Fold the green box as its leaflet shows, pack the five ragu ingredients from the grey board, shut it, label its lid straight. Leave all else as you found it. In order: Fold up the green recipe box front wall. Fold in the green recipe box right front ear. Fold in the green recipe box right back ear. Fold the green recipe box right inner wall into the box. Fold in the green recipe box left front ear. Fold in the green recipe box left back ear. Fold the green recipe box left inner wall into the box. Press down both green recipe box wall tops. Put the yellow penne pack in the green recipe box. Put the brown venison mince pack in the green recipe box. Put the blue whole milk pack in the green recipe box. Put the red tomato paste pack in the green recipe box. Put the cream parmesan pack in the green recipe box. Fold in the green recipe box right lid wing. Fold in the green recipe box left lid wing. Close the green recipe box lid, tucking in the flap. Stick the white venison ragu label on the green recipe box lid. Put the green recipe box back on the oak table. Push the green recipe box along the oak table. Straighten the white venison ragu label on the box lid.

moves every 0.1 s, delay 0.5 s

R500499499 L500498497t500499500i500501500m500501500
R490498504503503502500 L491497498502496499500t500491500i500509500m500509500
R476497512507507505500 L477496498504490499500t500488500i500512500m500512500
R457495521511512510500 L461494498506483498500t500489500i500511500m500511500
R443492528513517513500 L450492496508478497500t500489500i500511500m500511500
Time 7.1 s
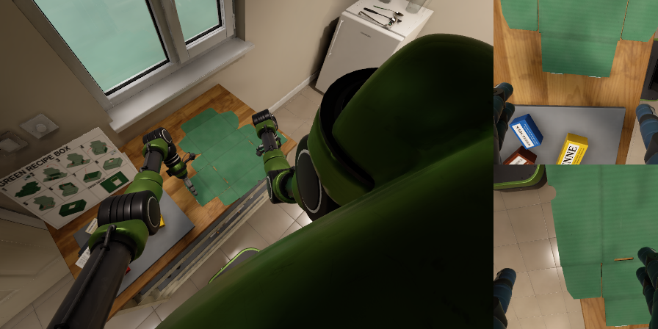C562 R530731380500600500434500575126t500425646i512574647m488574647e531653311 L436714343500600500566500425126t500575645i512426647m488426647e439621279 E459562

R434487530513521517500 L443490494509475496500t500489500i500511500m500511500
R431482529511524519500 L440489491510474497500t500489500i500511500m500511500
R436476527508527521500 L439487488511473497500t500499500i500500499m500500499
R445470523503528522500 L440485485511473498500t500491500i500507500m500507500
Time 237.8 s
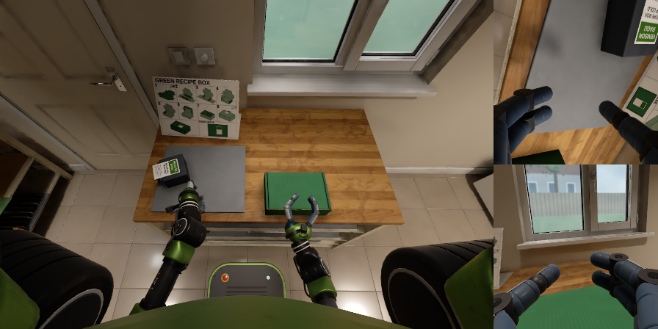C560 R553685319525487596597497474033t500474645i512524646m488524646e563642191 L454697326495587550472451582050t500534645i512467646m488467646e431648204 E500560

L482513539478475483500i500504500m500504500
L472509546479474482500t500499501i500503501m500503501
L462504550481474481500t500494498i500504499m500504499
L450498552482474480500t500484494i500512496m500512496
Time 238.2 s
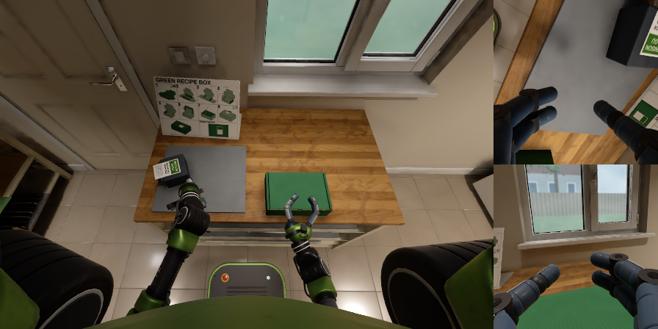C560 R554685319525487596597496474033t500474645i512524646m488524646e563642191 L455696329496593535453467582038t500527645i512473646m488473646e437653214 E500560

L441493551483475478500t500498500i500502500m500502500
L433490546485476476500t500495499i500505499m500505499
L428488540486477475500t500509504i500495503m500495503
L424488530488477474500
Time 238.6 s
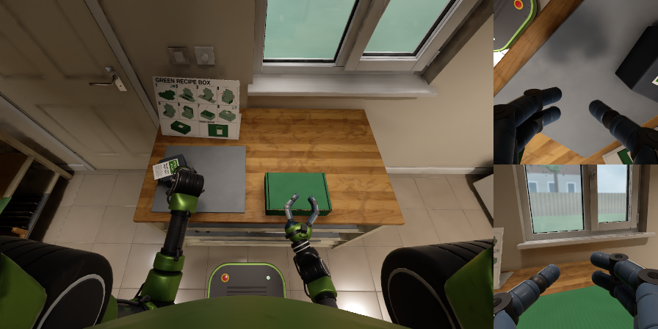C561 R553685319525487596597497474033t500474645i512524646m488524646e563642191 L447700342509599513427497569027t500522645i512478646m488478646e447659238 E500560

L423488522489478473500t500507502
L425489512490478472500i500498500m500498500
L428491504492479471500
L433494496493478471500
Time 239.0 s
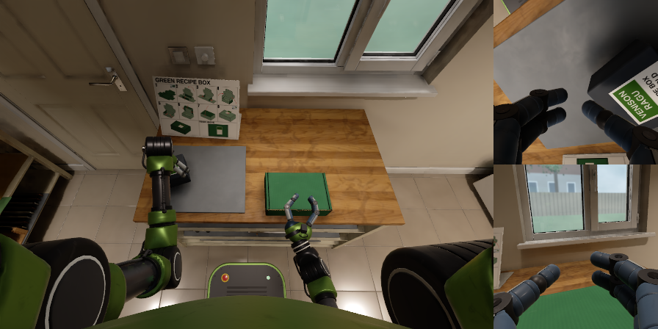C561 R553685319525487596597496474033t500474645i512524646m488524646e563642190 L425697358536593500415533541018t500517644i512482646m488482646e443657266 E500560

L438496490495478471500
L445499485496477472500
L451501482497477472500
L458503479497477473500
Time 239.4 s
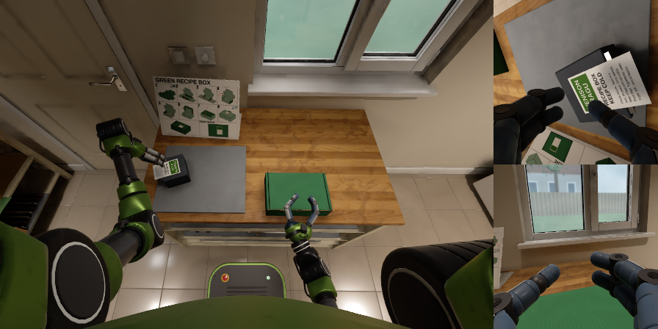C561 R554685319525487596597496474033t500474645i512524646m488524646e563642190 L405694363560580501422559519026t500522645i512479647m488479647e427648283 E500560

L465504479498478475500
L478503484499484483500
L489501491
L497499496500496497500
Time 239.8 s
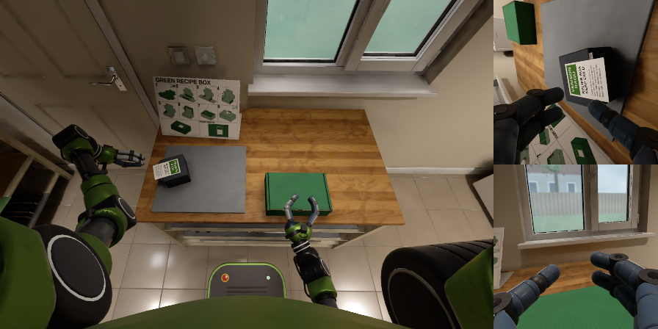C561 R554685319525487596597496474033t500474645i512524646m488524646e564642190 L385694359583553518446584496026t500522645i512479646m488479646e410640287 E500560

hold
L501499499
hold
L508509501t500499500
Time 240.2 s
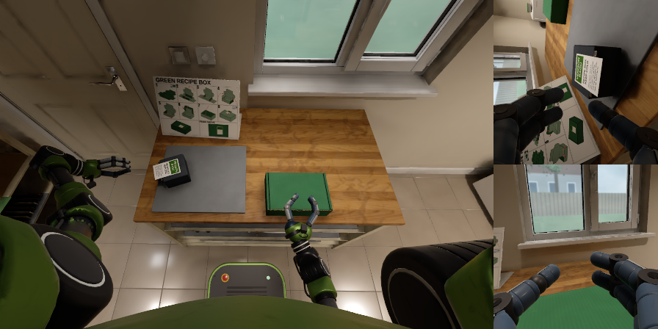C561 R554685319525487596597496474033t500474645i512524646m488524646e564642191 L378694355587538532464593488026t500522645i512479646m488479646e400635285 E500560

L520524504t500492498i500506499m500506499
L532537507t500497500i500503500m500503500
L538543509t500494498i500505499m500505499
L536539509t500485494i500512496m500512496
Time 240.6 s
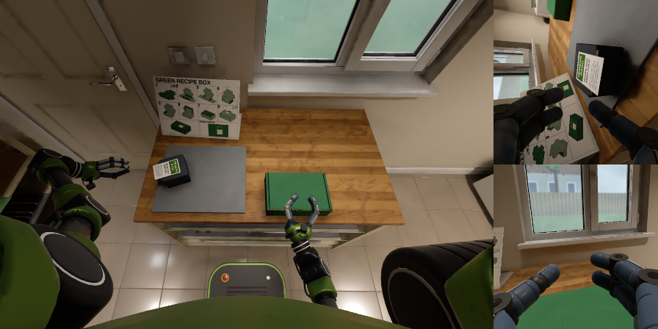C561 R554685319525487596597496474033t500474645i512524646m488524646e564642191 L377694355587537533465593487026t500522645i512479646m488479646e399635285 E500560

L531531508499500501500t500497499i500502499m500502499
L525521507t500492497i500507498m500507498
L521513506t500509504i500494503m500495503
L518509505500500500500
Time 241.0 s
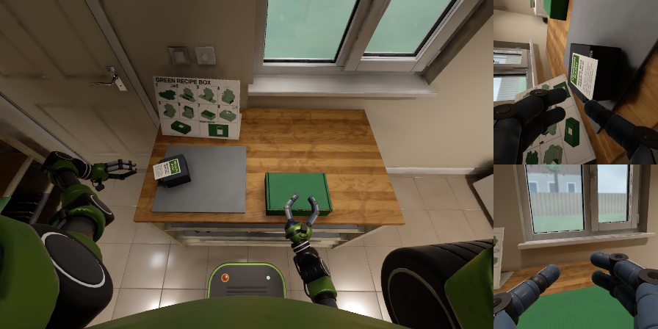C561 R554685319525487596597496474033t500474645i512524646m488524646e564642191 L385704357587537532465593487018t500518645i512483646m488483646e402636286 E500560

L517506504i500495502
L515505503
hold
Lm500499500
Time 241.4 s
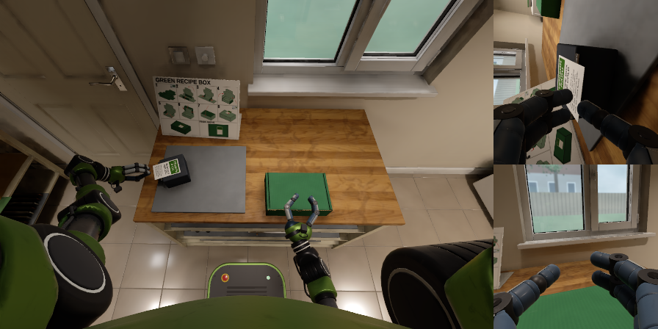C561 R554685319525487596597496474033t500474645i512524646m488524646e564642191 L394713360587538532465593486008t500512643i512487645m488487645e405637288 E500560

L502499500
hold
hold
hold
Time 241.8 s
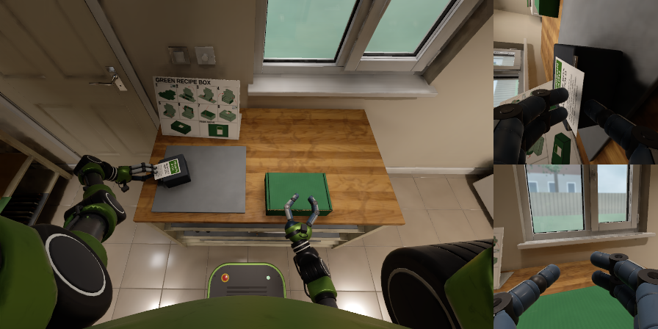C561 R554685319525487596597496474033t500474645i512524646m488524646e564642191 L398715361587537532465593486016t500518645i512484646m488484647e408638289 E500560

hold
L502498499
hold
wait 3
Lt500496500i500505500m500505500
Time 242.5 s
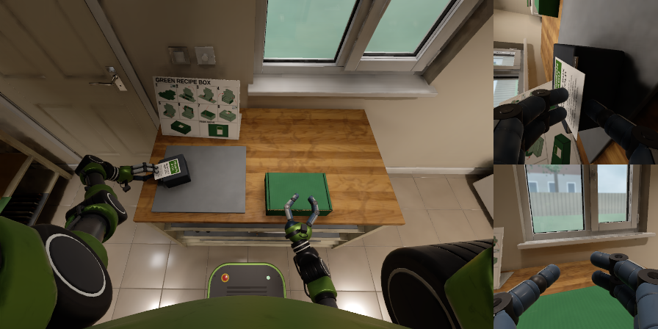C561 R554685319525487596597496474033t500474645i512524646m488524646e564642191 L399715361587537532465593486017t500518645i512484646m488484647e408638289 E500560

hold
Lt500496500m500505500
Lt500496500i500505500m500506500
Lt500496500i500505500m500506500
Lt500496500i500505500m500506500
Lt500495500i500505500m500505500
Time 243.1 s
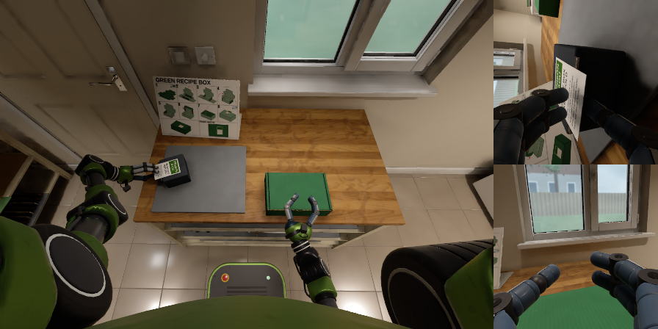C561 R554685319525487596597496474033t500474645i512524646m488524646e564642191 L399715361587537532465593486011t500515645i512487647m488486647e408638288 E500560

Lt500495500i500504500m500501499
Lt500494497i500505498m500506497
Lt500487492i500511494m500513493
Lt500481488i500516491m500518491
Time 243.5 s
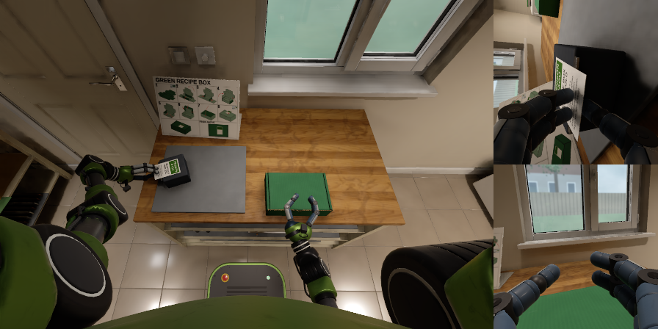C561 R554685319525487596597496474033t500474645i512524646m488524646e564642191 L399715361587537532465593486003t500511645i512491647m488492647e408638288 E500560

Lt500482490
L500500498
hold
hold
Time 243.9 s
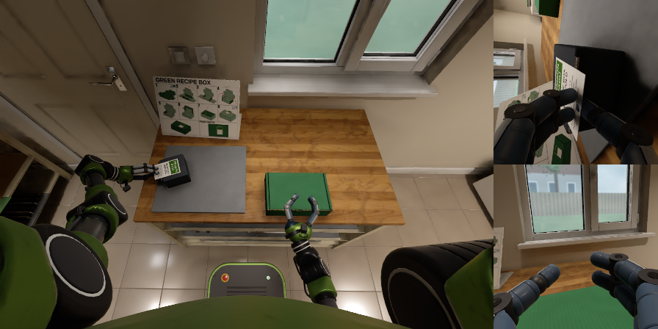C561 R554685319525487596597496474033t500474645i512524646m488524646e564642191 L399714361587537532465593486000t500508645i512494647m488494647e408638288 E500560

hold
L499498498
L496495497
L492490495
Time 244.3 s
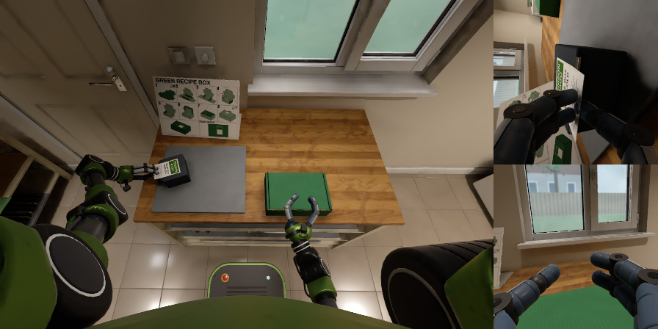C561 R554685319525487596597496474033t500474645i512524646m488524646e563642191 L399714361587537532465593487000t500507644i512494646m488494646e408638288 E500560

L488485494
L482477492
L480468491t500485492i500516492
L479457491
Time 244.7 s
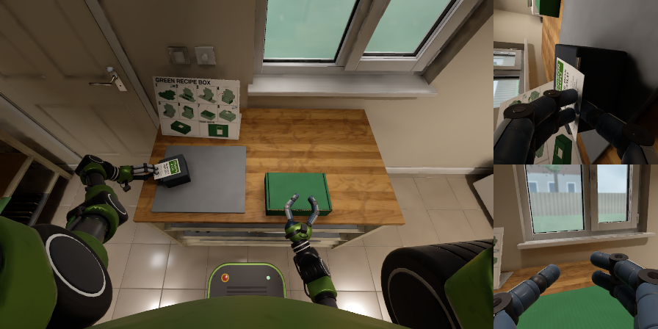C561 R553685319525487596597496474033t500474645i512524646m488524646e563642191 L399714361587537532465593487000t500507644i512494646m488494646e408639288 E500560

L480447491
L481441492
L482438491
L485447493
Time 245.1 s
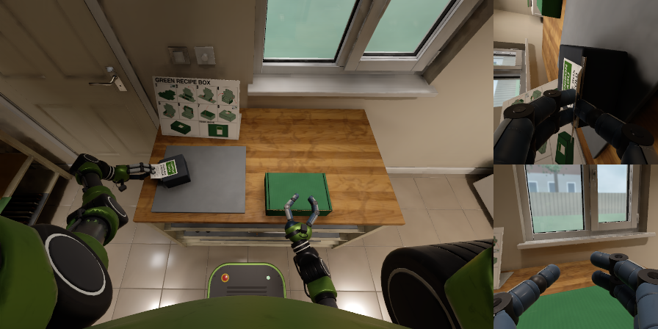C561 R554685319525487596597496474033t500474645i512524646m488524646e564642190 L395709360587538532465593486000t500506643i512494646m488495646e408640285 E500560

L490465495
L496483497
hold
hold
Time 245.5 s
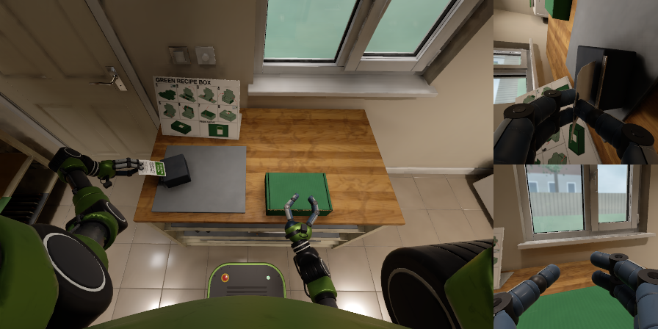C561 R554685319525487596597496474033t500474645i512524646m488524646e564642191 L388693357587538532465592486000t500506643i512494646m488495646e408641283 E500560

hold
Lt500486493 B500499500
B500493500
B500483500
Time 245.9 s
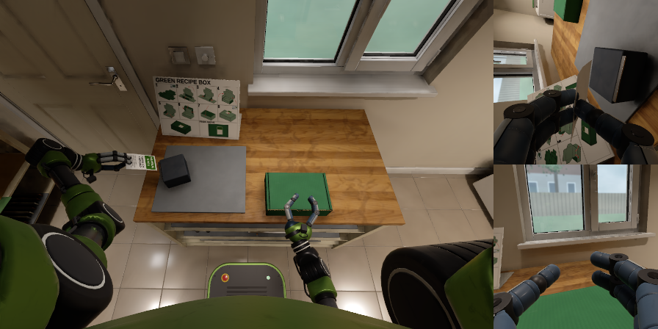C561 R554685319525487596597496474033t500474645i512524646m488524646e564642191 L385682356587538532465593486000t500506643i512494646m488495646e407641282 E500560

L503498499 B500471500
B500459499
B500449499
B500441499
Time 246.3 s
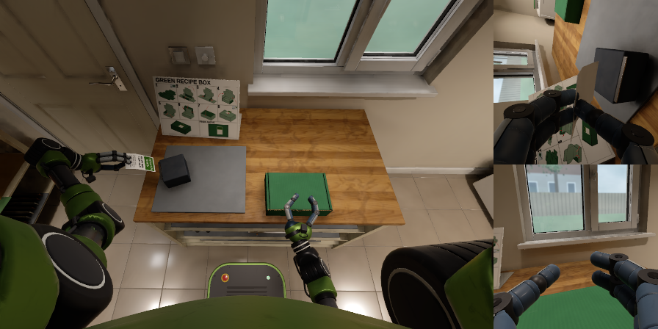C561 R554685319525487596597496474033t500474645i512524646m488524646e565642191 L385682356587537532465593486000t500506643i512494646m488495646e407641282 E500560

B500436499
B500433499
B500433499
B501435499
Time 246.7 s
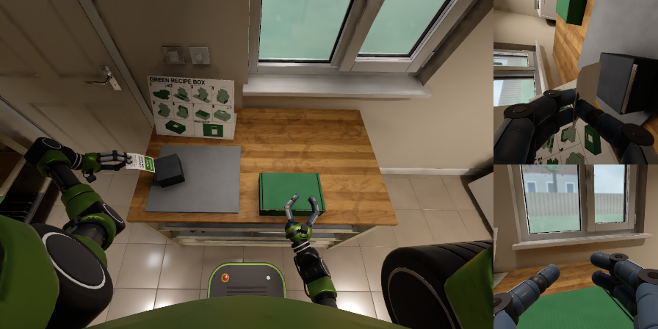C561 R555685319525487596597496474033t500474645i512524646m488524646e568642191 L387682356587537532465593487000t500506643i512494646m488495646e412641282 E500560

B501439499
B500446499
B500455499
B500466499
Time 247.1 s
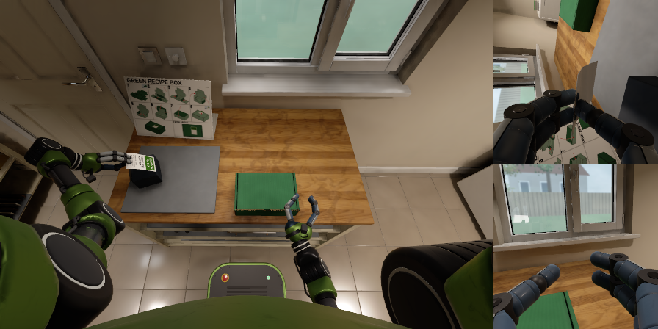C561 R554685319525487596597497474033t500474645i512524646m488524646e567642191 L385682356587538532465593487000t500506643i512494646m488495646e410641282 E500560

B500477500
hold
Lt500487494i500517491m500517491
hold
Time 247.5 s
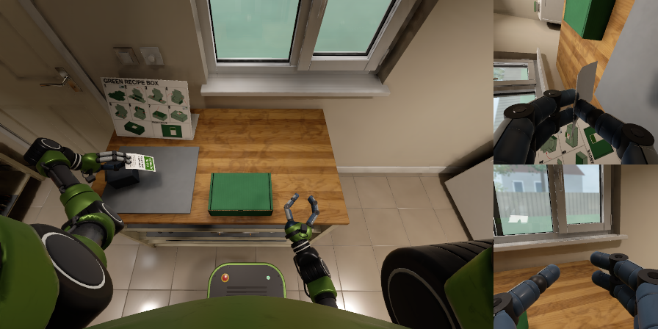C561 R553685319525487596597497474033t500474645i512524646m488524646e564642190 L384682356587538532465593486000t500506643i512494646m488495646e407641282 E500560

hold
hold
hold
R489503508497493504500t500502500i500499500m500498500 L511490511497493508500
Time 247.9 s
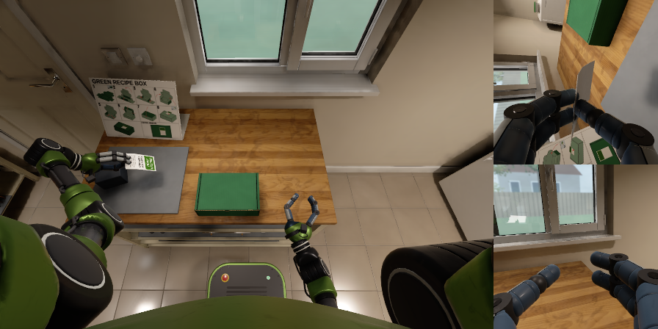C561 R553685319525487596597497475033t500474645i512524646m488524646e562642191 L384682356587538532465593487000t500506643i512494646m488495646e404641282 E500560

R472505517495486507500t500504499i500497499m500497499 L519484522495486515500t500481490i500520489m500521489
R459507524492481509500t500502500i500499500m500498500 L536482532493479520500t500480489i500521488m500522488
R454509526490479509500t500506498i500496499m500496499 L553485535494475520500
R453511524487478509500t500499501i500501501m500501501 L569491532496473517500
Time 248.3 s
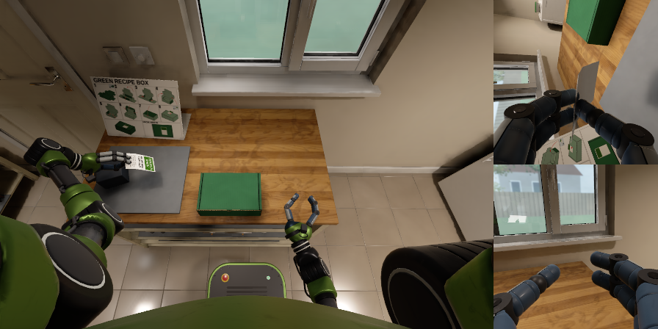C561 R554685319525487596597496474033t500474645i512524646m488524646e564642191 L385682356587537532465593486000t500506644i512495646m488495646e407641282 E500560

R453512522486478508500i500500501m500501501 L578495526498473514500
R454512519485479506500 L583498516501473511500
R454512517484480505500 L584499508503474509500
R455512514483481503500 L584499497505475507500
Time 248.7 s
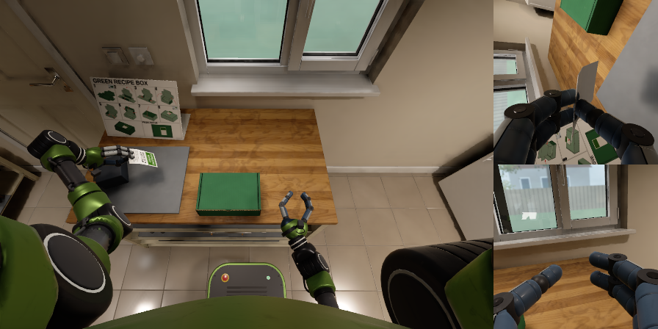C561 R545687324512493599599502488028t500477645i512522646m488522646e566645196 L391679363575552541454585475000t500506644i512495646m488495646e417647281 E500560

R456512513482481502500 L583498489506476505500
R458513510481482500500 L580496479508477503500
R459512508480482499500 L576493471509478501500
R460511506479483497500 L570490464511479499500
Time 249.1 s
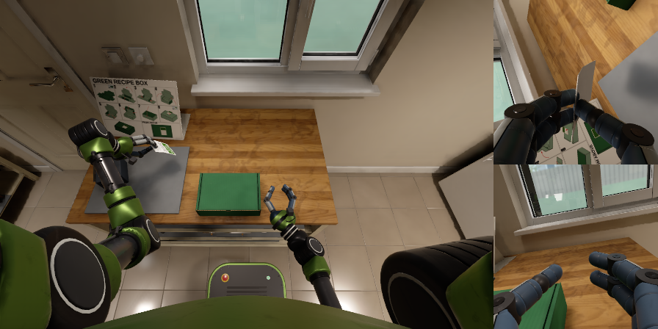C561 R529691331489508599599510510029t500476646i512522647m488523647e566649203 L414678372550564559451576458000t500506644i512495646m488495646e435654271 E500560

R462509505479483495500 L564486458512480497500
R467507503478485493500 L557484454513481495500
R474505503477486492500 L551483451513482493500i500522487
R485501504476490490500 L547486449512483490500
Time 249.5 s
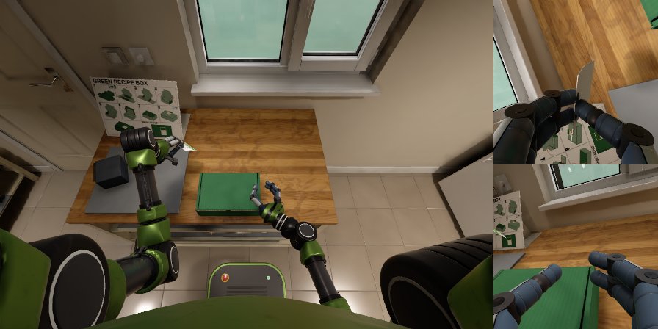C561 R514695335469526591595516527029t500476646i512522647m488523647e566653212 L440677370528562573458576451000t500506644i512495646m488495646e446659255 E500560

R496497507476494489500 L545491450511485489500
R510492509475499487500 L546506454508487488500
R523487511474503486500 L547522458505490488500
R535483512474507485500 L545539465502492489500
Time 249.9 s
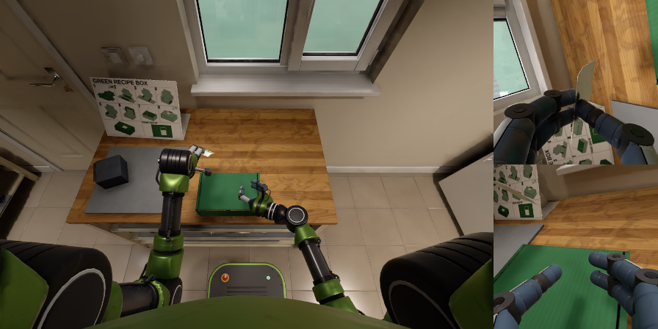C561 R501699337455551574589519541029t500476646i512522647m488523647e565656222 L463672355509550586473584453000t500506644i512495646m488495646e446659236 E500560

R543479512474511485500 L539550471500495491500
R544476511475514485500 L527553479499497494500
R539475509476517485500 L517550486
R524475508478518486500 L508543492
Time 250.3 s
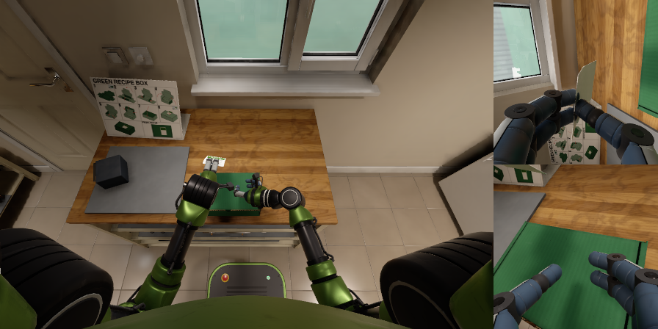C561 R501699339459571558589518541029t500476646i512522647m488523647e562658232 L476671342501541591488590459000t500506644i512495646m488495646e436657226 E500560

R505476508481517487500 L503535495500500499500
R478479509485515490500 L500528497
R456483508489512492500 L500524498
R442488505493508495500 L500520499
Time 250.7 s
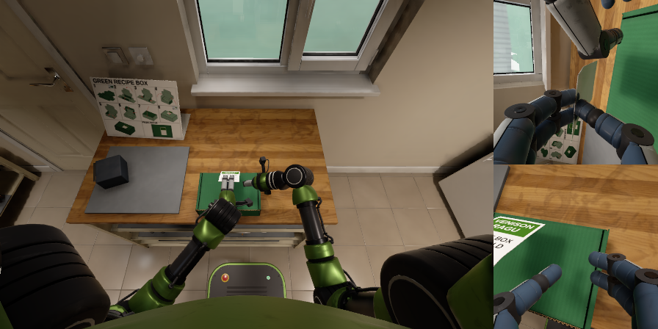C561 R514693342477590538596513526029t500476646i512522647m488523647e558659243 L487686333498541591499591459000t500506644i512495646m488495646e431656226 E500560

R439491501497505498500 L500517499
R455495498
R474497498
hold
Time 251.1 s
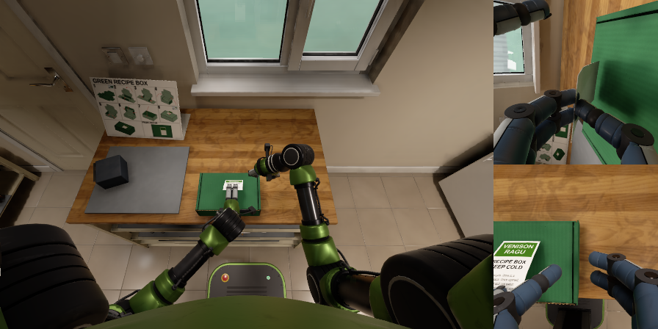C561 R515686345496598521600503507029t500476646i512522647m488523647e555659256 L489698332498541591500591459000t500506644i512495646m488495646e430656226 E500560

L501500499
hold
hold
L500500499
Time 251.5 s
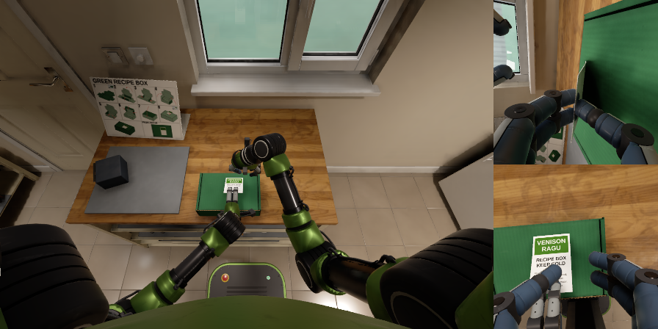C561 R498683345500598517600499501029t500476646i512522647m488523647e550657262 L489703332498541591500591459000t500506644i512495646m488495646e430656226 E500560

hold
R500499498 L499501499
hold
L499500499t500481490m500522487
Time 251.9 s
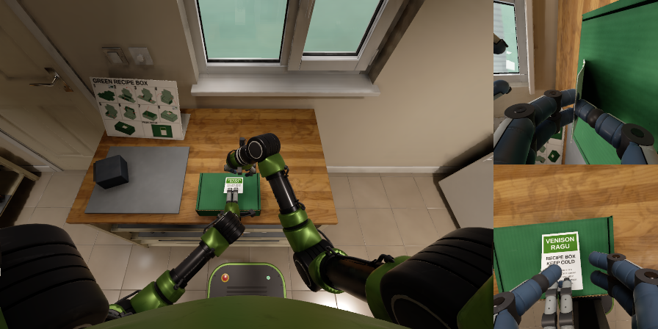C561 R497683346500598517600500501029t500476646i512522647m488523647e550657263 L489703332498541591500591459000t500506644i512495646m488495646e430656226 E500560

hold
hold
L496501499500502500500t500490495i500512494m500512494
L492503499500503499500t500499500i500501500m500501500
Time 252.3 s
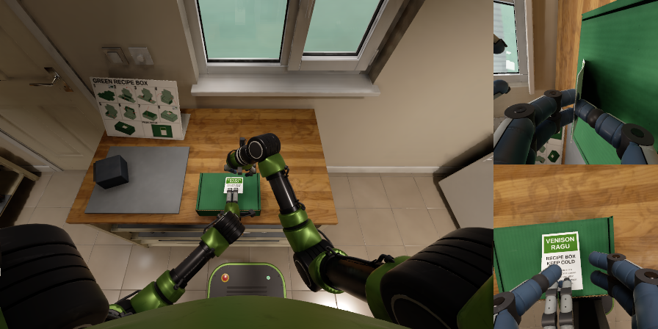C561 R497683345500598518600500501029t500476646i512522647m488523647e550657262 L488703332498541591500591459000t500506644i512495646m488495646e430656226 E500560

L492506499500503499500t500502500i500499500m500499500
L495507499t500501500i500499500m500499500
L499508499
L500508499
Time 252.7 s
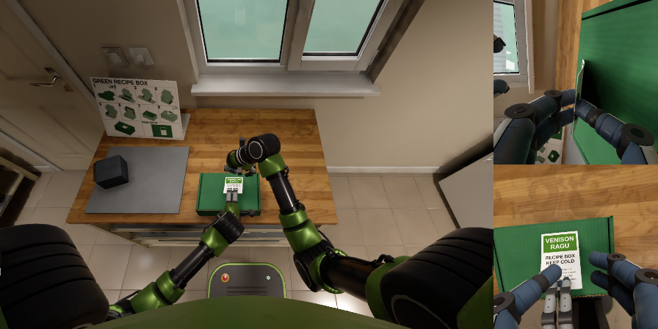C561 R497683345500598518600500501029t500476646i512522647m488523647e550657262 L488703332499541591500591459000t500507644i512495646m488495646e430656226 E500560

L500507499
L500505499i500500499m500500499
L500503499
hold
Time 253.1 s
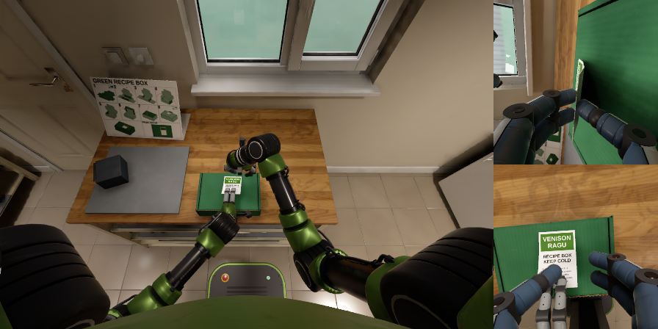C561 R497683345500598518600500501029t500476646i512522647m488523647e550657263 L486706332502541591500591459000t500508644i512493646m488494647e430655223 E500560

hold
Lm500501500
Li500501500
hold
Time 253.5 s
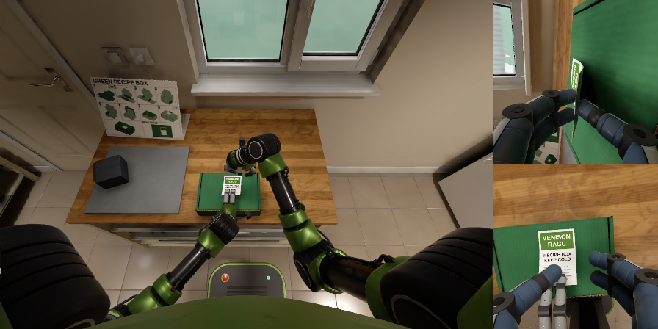C561 R497683345500598518600500501029t500476646i512522647m488523647e550657262 L486708332502541591500591459000t500508644i512493646m488493646e430655223 E500560

R496508503498501500500 Lm500502499
R488524509494503500500 Lt500499499
R481540515490504500500 Li500502499
R477550518488505500500
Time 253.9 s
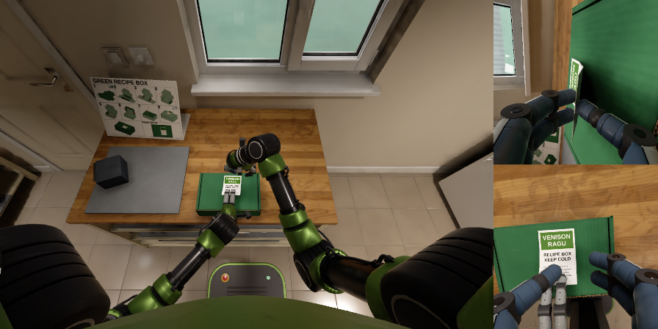C561 R497683345500598518600500501029t500476646i512522647m488523647e550657262 L486708332502541591500591459000t500508644i512493646m488493646e430655224 E500560

R477551518489505501500
R481548515491505501500 Lm500501500
R487542510494504501500 L501499499
R493534504
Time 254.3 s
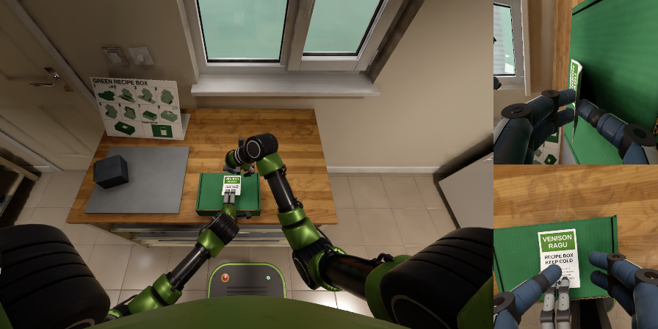C561 R493691349500599511600500498029t500476646i512522647m488523647e548656266 L486708332502541591500591459000t500509643i512493646m488494646e430655224 E500560

R497524501
R499515499
R500509499 Li500502500
R500507499
